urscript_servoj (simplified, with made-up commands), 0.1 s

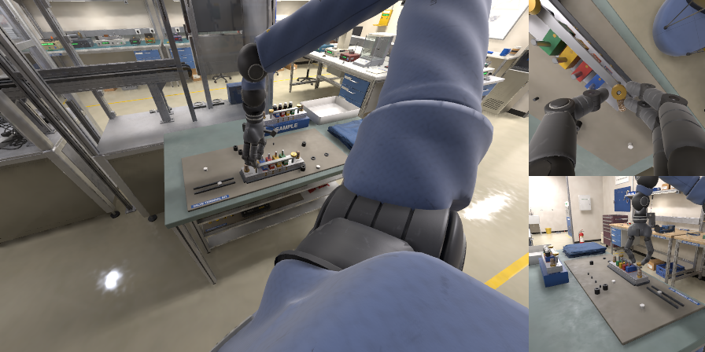R joints -18 125 8 130 -59 17 36, 527 -485 110, 0 0 -100, -29 96 0, 26, tips 0 -25 176, 15 24 178, -15 24 178. Torso joints 596. Base. Head -48 44. Camera 109 -69 586, 48 -53 -70, -74 -67 0
servoj([-0.3166, 2.1806, 0.1422, 2.2710, -1.0234, 0.2922, 0.6274])
rq_move(211)
set_thumb([0.000, -0.025, 0.176])
set_index([0.015, 0.024, 0.178])
set_middle([-0.015, 0.024, 0.178])
set_torso([0.596])
set_base([0.000, 0.000, 0.0000])
set_head([-0.8392, 0.7665])

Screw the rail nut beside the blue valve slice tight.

servoj([-0.3143, 2.2077, 0.1203, 2.2701, -0.9908, 0.2983, 0.2050])
set_base([0.000, 0.000, 0.0001])
set_head([-0.8380, 0.7665])
